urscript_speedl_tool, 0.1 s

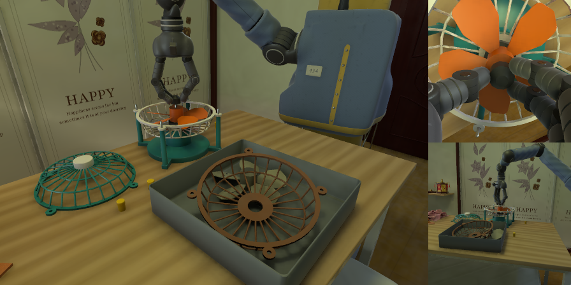R -114 210 776, -1 100 1, -100 -1 -7, 19, tips 0 -21 176, 15 20 178, -15 20 178. Base. Camera 384, 0 43 90, 100 1 0

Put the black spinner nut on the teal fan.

speedl(in_tool([0.004, 0.003, 0.022, -0.01, -0.04, 0.17]), a=5)
rq_move(249)
set_thumb([0.000, 0.000, 0.000])
set_index([0.000, 0.000, 0.000])
set_middle([0.000, 0.000, 0.000])
set_base([0.000, 0.000, 0.00])
